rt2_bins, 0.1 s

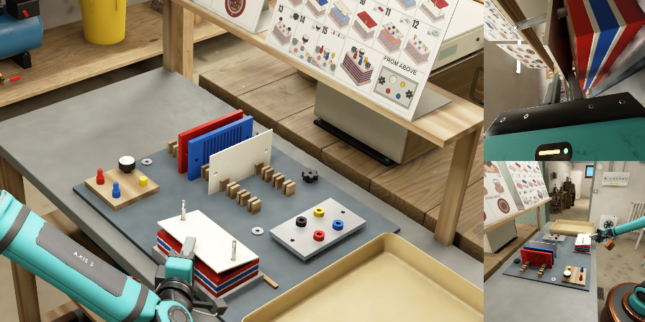R 497 -187 100, 80 60 1, 0 1 -100, 16. Base. Camera -331 -1087 1146, 60 56 -56, 71 -71 5

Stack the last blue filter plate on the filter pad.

0 119 129 126 128 128 128 218 128 128 128
